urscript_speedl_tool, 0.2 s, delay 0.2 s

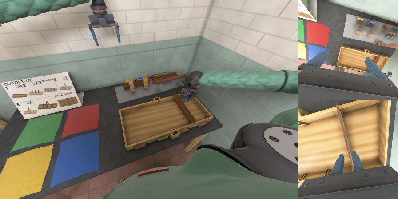R 277 568 491, 0 100 0, 94 0 33, 26. L -231 204 618, 0 100 0, 94 0 34, 110. Base. Head -20 48. Camera 713, 0 75 66, 100 0 0

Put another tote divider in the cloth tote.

speedl(in_tool([0.156, 0.028, -0.017, 0.01, 0.00, -0.60]), a=5) # right
rq_move(194) # right
speedl(in_tool([0.004, 0.000, 0.002, 0.00, 0.00, 0.00]), a=5) # left
rq_move(0) # left
set_base([0.000, 0.000, 0.00])
set_head([0.00, 0.00])
